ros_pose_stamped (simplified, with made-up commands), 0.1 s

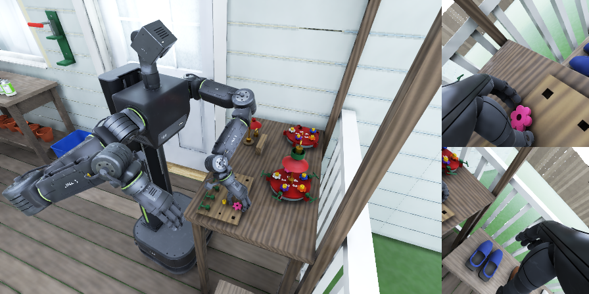R 401 -380 248, 0 0 -100, 99 17 0, 81, tips 13 -10 103, 18 89 104, 3 90 105, -11 90 102, -24 88 86. L 493 -102 24, 2 0 -100, -100 -2 -2, 44, tips 12 -11 104, 20 -67 105, 5 -68 105, -8 -34 56, -18 -33 50. Base. Camera 711 -630 774, -38 68 -62, 88 48 0
right_pose: {position: {x: 0.4014, y: -0.3802, z: 0.2483}, orientation: {x: -0.644, y: -0.765, z: 0.001, w: 0.002}}
right_gripper: {position: 0.0806}
right_thumb: {thumb_x: 0.0126, thumb_y: -0.0104, thumb_z: 0.1033}
right_index: {index_x: 0.0178, index_y: 0.0891, index_z: 0.1042}
right_middle: {middle_x: 0.0033, middle_y: 0.0897, middle_z: 0.1053}
right_ring: {ring_x: -0.0105, ring_y: 0.0900, ring_z: 0.1022}
right_little: {little_x: -0.0237, little_y: 0.0879, little_z: 0.0857}
left_pose: {position: {x: 0.4929, y: -0.1015, z: 0.0242}, orientation: {x: -0.714, y: 0.700, z: -0.009, w: 0.008}}
left_gripper: {position: 0.0441}
left_thumb: {thumb_x: 0.0123, thumb_y: -0.0109, thumb_z: 0.1040}
left_index: {index_x: 0.0201, index_y: -0.0673, index_z: 0.1053}
left_middle: {middle_x: 0.0053, middle_y: -0.0679, middle_z: 0.1050}
left_ring: {ring_x: -0.0083, ring_y: -0.0336, ring_z: 0.0556}
left_little: {little_x: -0.0183, little_y: -0.0333, little_z: 0.0498}
base: {forward: 0.0000, left: 0.0000, turn_left: 0.000}

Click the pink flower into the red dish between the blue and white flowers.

right_pose: {position: {x: 0.4017, y: -0.3803, z: 0.2482}, orientation: {x: -0.644, y: -0.765, z: 0.001, w: 0.002}}
right_thumb: {thumb_x: 0.0125, thumb_y: -0.0103, thumb_z: 0.1033}
right_index: {index_x: 0.0178, index_y: 0.0890, index_z: 0.1043}
right_ring: {ring_x: -0.0106, ring_y: 0.0899, ring_z: 0.1022}
left_pose: {position: {x: 0.4936, y: -0.1014, z: 0.0225}, orientation: {x: -0.714, y: 0.700, z: -0.011, w: 0.011}}
left_gripper: {position: 0.0313}
left_thumb: {thumb_x: 0.0123, thumb_y: -0.0189, thumb_z: 0.1040}
left_index: {index_x: 0.0201, index_y: -0.0593, index_z: 0.1053}
left_middle: {middle_x: 0.0053, middle_y: -0.0599, middle_z: 0.1050}
left_little: {little_x: -0.0180, little_y: -0.0334, little_z: 0.0492}
base: {forward: -0.0001, left: 0.0001, turn_left: 0.000}
